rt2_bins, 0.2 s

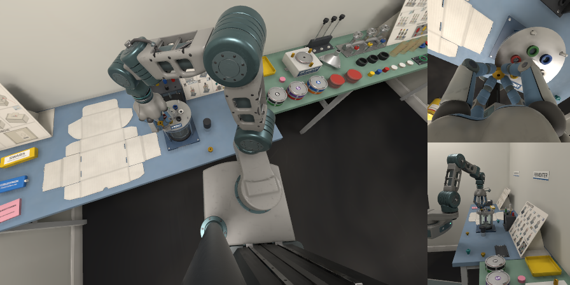R 344 358 197, 0 0 -100, -2 -100 0, 20, tips 0 -20 157, 20 0 157, 0 19 157, -19 0 157. Base. Camera -1 160 756, 40 -3 -92, -6 -100 0

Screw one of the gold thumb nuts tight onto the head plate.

0 128 128 128 128 128 137 245 128 120 132 141 128 135 128 141 135 114 128 135 128 128 128
